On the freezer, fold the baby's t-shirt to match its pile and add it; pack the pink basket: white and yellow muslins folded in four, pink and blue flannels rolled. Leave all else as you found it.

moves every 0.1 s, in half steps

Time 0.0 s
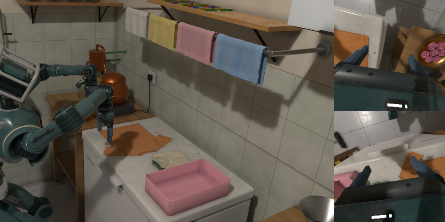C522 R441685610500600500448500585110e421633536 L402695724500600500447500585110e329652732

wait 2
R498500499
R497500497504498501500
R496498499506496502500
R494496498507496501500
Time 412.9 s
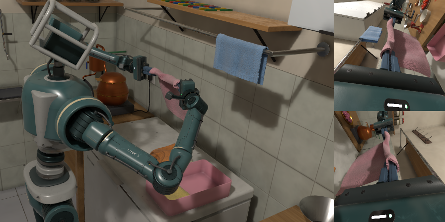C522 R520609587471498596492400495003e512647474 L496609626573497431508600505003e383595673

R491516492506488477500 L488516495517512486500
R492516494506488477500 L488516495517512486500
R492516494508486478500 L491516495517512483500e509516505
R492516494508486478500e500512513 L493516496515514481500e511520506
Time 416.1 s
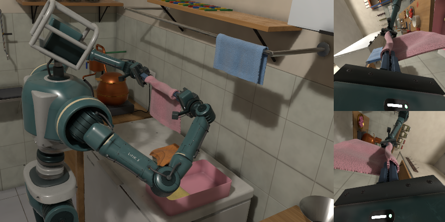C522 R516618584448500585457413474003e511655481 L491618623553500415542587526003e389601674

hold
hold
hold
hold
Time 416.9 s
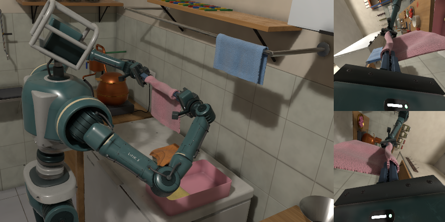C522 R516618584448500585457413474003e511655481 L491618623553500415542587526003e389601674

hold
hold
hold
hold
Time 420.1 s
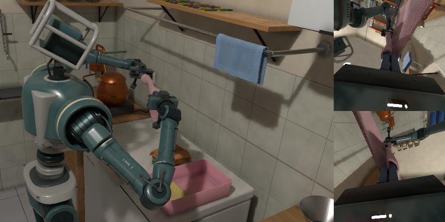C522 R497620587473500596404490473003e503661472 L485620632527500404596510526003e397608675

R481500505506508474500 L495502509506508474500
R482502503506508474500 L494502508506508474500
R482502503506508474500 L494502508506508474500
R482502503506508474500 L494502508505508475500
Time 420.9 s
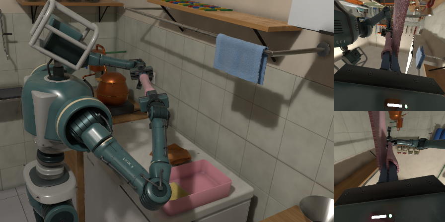C522 R492620588481500598403517481003e504660471 L483620635519500402597482519003e399611675

hold
hold
hold
hold
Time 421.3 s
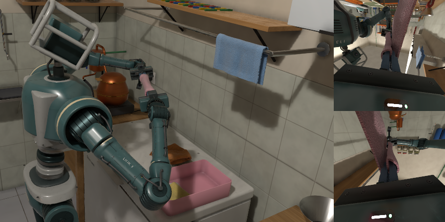C522 R492620588481500598403517481003e504660471 L483620635519500402597483519003e399611675

hold
hold
hold
hold
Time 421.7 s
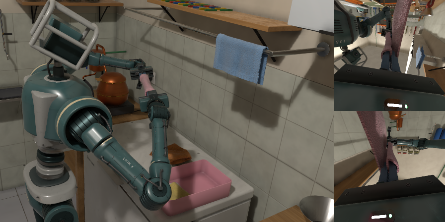C522 R492620588481500598403517481003e504660471 L483620635519500402597483519003e399611675

hold
hold
hold
hold
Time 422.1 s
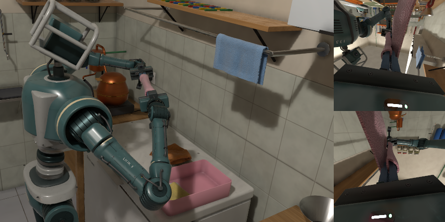C522 R492620588481500598403517481003e504660471 L483620635519500402597483519003e399611675

hold
hold
hold
hold
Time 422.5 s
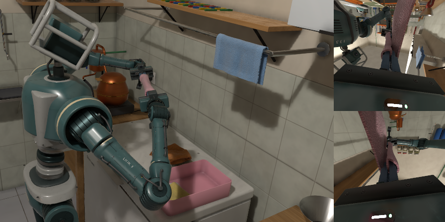C522 R492620588481500598403517481003e504660471 L483620635519500402597483519003e399611675

hold
hold
hold
hold
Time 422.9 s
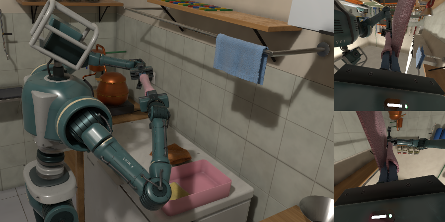C522 R492620588481500598403517481003e504660471 L483620635519500402597483519003e399611675

hold
hold
hold
hold
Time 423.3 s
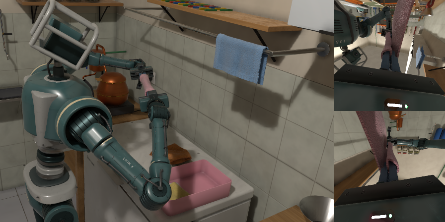C522 R492620588481500598403517481003e504660471 L483620635519500402597483519003e399611675

hold
hold
hold
hold
R497500500e506478487
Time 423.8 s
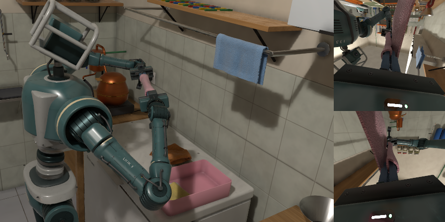C522 R492620588481500598403517481003e504660471 L483620635519500402597483519003e399611675

Re514450473
Re515438469
Re514438473
R500500500e512442476
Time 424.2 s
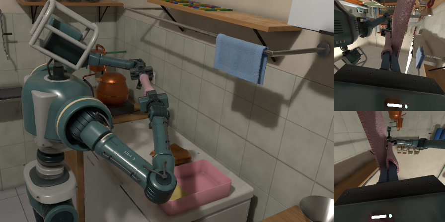C522 R492620588481500598403517482003e507648465 L483620635519500402597483519003e399611675

Re510446482
Re507448485
Re506452487
Re505456491
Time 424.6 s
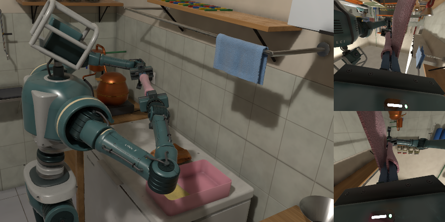C522 R492620588482500598403517482003e508636462 L483620635519500402597483519003e399611675

Re504462493
R500500500e502466494
Re501480498
hold
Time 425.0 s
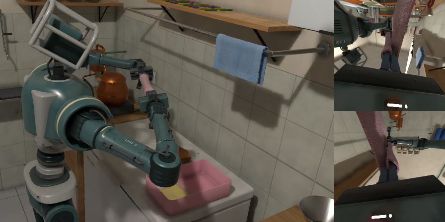C522 R492620588482500598403517482003e509630461 L483620635519500402597483519003e399611675

hold
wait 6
R497500503e503490503
R496500505e505482507
R496500505e507476504
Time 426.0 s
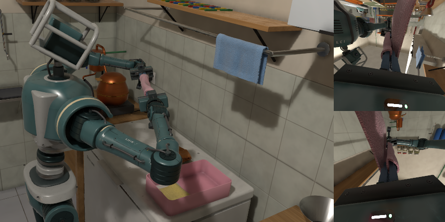C522 R491620589482500598403517482003e510628461 L483620635519500402597483519003e399611675

R496500505
R496502505
Re503456503
R499500502498500499500
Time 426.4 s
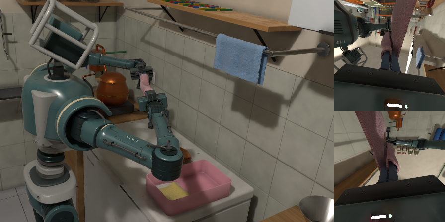C522 R491620590481500598403517482003e510626462 L483620635519500402597483519003e399611675

R500500500 L500500500
R503500497
R504500495
R502500494
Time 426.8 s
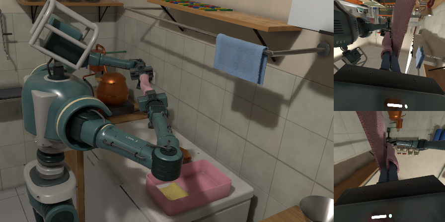C522 R491621589481500598403517482003e510626461 L483620635519500402597483519003e399611675

R502500494e491388495
R504500495e493364499
R506504492e488396498
hold
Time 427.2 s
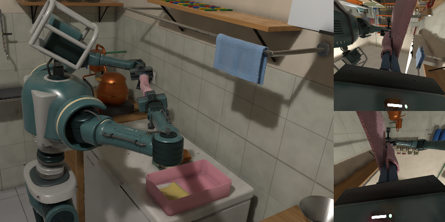C522 R491621589481500598403517481003e510611461 L483621635519500402597483519003e399611675

hold
hold
hold
hold
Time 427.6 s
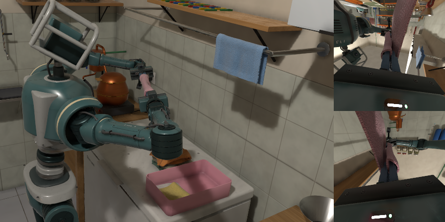C522 R492620589481500598403517482003e509608461 L483620635519500402597483519003e399611675

hold
hold
hold
hold
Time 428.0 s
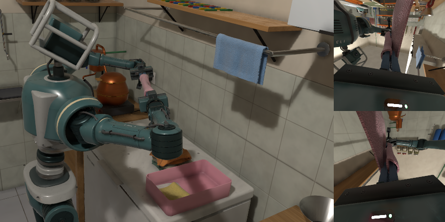C522 R492620589481500598403517482003e509608461 L483620635519500402597483519003e399611675

hold
hold
hold
R508500496502496494500 L498502493502496494500
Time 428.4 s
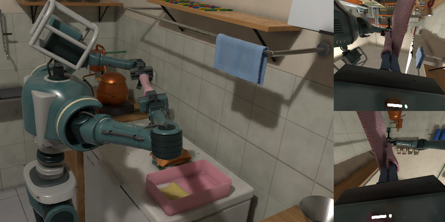C522 R492620589481500598403517482003e509608461 L483620635519500402597483519003e399611675

R515504491505490488500e495486496 L495504488505490488500
R515506489504486485500 L494506485503488487500
R516508487503484484500 L493506484503486484500
R520510485504482480500e496476505 L494510479507482479500
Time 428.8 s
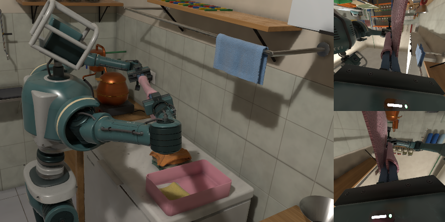C522 R495621586473499596407527474003e508603461 L482622632527500404593473526003e393612676

R521510484506480477500e502496507 L492510475508480478500
R523510485508480475500e506506508 L492508475509480476500
R520512488510482475500e510512510 L493508476509482476500
R516510490512484476500e507514504 L495508481509486476500
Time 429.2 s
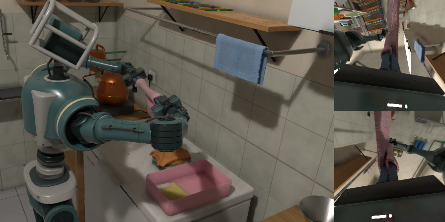C522 R499623583460500592417542464003e509604462 L480623627540500408583458536003e383614677

R512508492512488476500e508518506 L496508486512488476500
R508506494512492476500e504518498 L496508489512492476500
R507506495513496475500 L496506492512496476500
R507506495513498475500 L499506494513496475500
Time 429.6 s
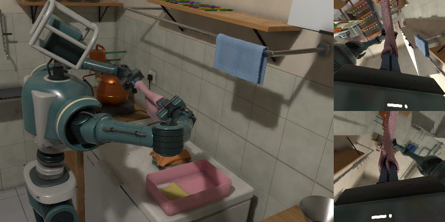C522 R502625582453500588431562463003e510607463 L480625623547500412570439537003e379616677

R504504495513498475500 L499504494513496475500
R503504497515498476500 L499504494513498475500
R503504497515496476500 L498504496513498475500
R503504497514496473500 L498506496516498474500
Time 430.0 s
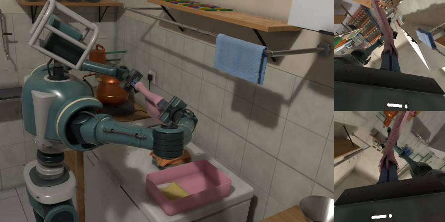C522 R503626581451500587444577469003e510609463 L479626622549500413555423531003e378618677

R503504497514498473500 L498504496516498474500
R503504497516498474500 L500504497514498473500
R503504497516498474500 L500504497514498473500
R503504497516498474500 L499504494514498473500
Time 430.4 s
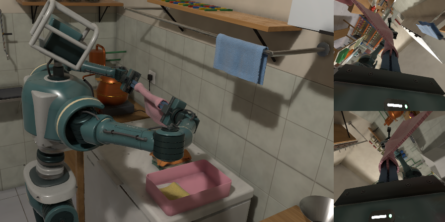C522 R503627580450500586462590478003e510611463 L479627621550500414538410522003e378620677

R503502497516498474500 L499504494514498473500e496498499
R503502497517500473500 L500502497516498474500
R503504497517500473500 L500502497516498474500
R501504498516498474500e500500497 L498504496517500473500
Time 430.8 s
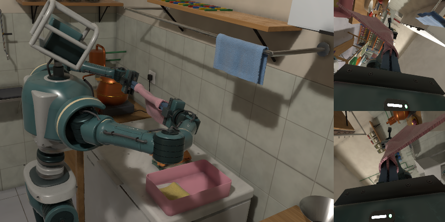C522 R504628580449500586481598489003e510613462 L479628620552500414519403511003e377620677

R501504498514498473500 L498504499516500471500
R501502498517498473500 L498502499514498473500
R501502498517500473500 L500502497516498474500
R500504497517500473500 L500502497517500473500
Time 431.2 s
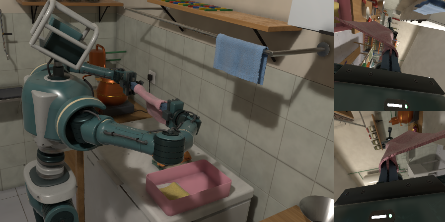C522 R504629579448500585502600501003e511614463 L479629620552500415499400499003e376622677

R500504497517500473500 L498504499517500473500
R501504498517500473500 L500504500516498471500
R500502500516498474500 L500504500516498471500
R500502500516498474500 L500504500516500474500
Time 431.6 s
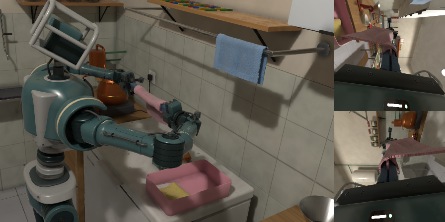C522 R504629579448500585521597513003e511616462 L479629619553500415478403487003e376623677

R500504500517500473500 L500504500516500474500
R501504498517500473500 L498504499516500474500
R501504498516500474500 L498504499517500473500
R500504500516500474500e500500500 L500504500517500473500
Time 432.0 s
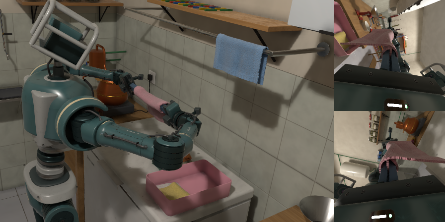C522 R504630579447500585538589524003e511618462 L479630619553500415462411477003e376625677

R500504500516500474500 L500504500516500474500
R500504500517500473500 L500504500516500474500
R500506500519500474500 L500504500516500474500
R500506500518500476500 L500504500516500474500
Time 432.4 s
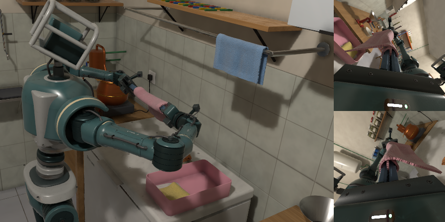C522 R504631579447500585557574535003e511619462 L479631619553500415443425465003e376627677

R500504500516500474500 L500506500516500474500e500502500
R500504500516500474500 L500506500514500473500
R500504500516500474500 L500504500514500473500
R500506500516500474500 L500506500517500473500
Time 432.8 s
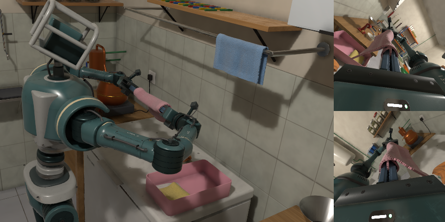C522 R504632579447500585570557543003e511621462 L479632619553499415430442457003e376628677

R501506498517500473500 L500504500517500473500
R501504498517500473500 L500504500516500474500
R500504500516500474500 L500506500516500474500
R500506500516500474500e500502500 L499506502516500474500
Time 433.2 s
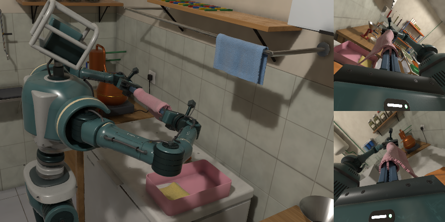C522 R504633579447500585579537549003e511623462 L479634619553500415421463451003e376630676

R500506500519500474500 L499506502516500474500
R500504500519500474500 L500504500516500474500
R500504500516500474500 L500506500516500474500
R500506500516500474500 L500506500517500473500
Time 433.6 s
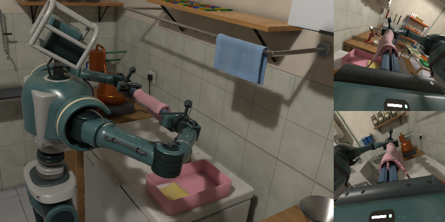C522 R504635579447500585584514552003e511624462 L479635619553500415416486448003e376631676

R500506500516500474500 L500506500517500473500
R500506500516500474500 L500504500516500474500e500502500
R500504500516500474500 L500506500516500474500
R500506500516500474500 L500506500516500474500
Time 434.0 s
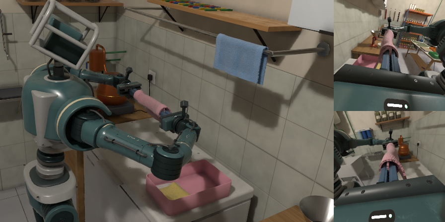C522 R504636579447500585585491552003e510626462 L479636619553500415415509448003e376632676

R500506500517500473500e500502500 L500506500516500474500
R500506500516500474500 L500504500514500473500
R500506500516500474500 L500506500514500473500
R500506500516500474500 L499506502516500474500
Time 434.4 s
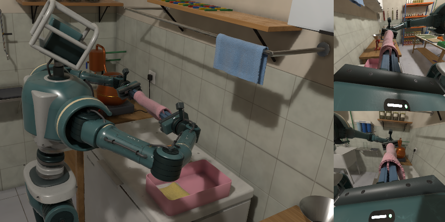C522 R504637579447500585581468550003e510627462 L479637619552499415419532450003e376635676

R500504500515500479500 L499504502514500480500
L500502500506500489500
hold
hold
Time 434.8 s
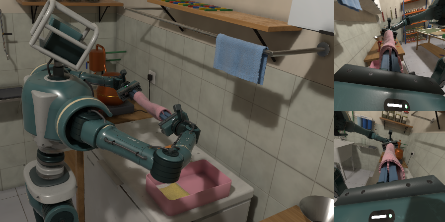C522 R504638579447500585577458548003e510628462 L479638619552500415423542452003e376636675

hold
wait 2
B500503500
B500506500
B500510500
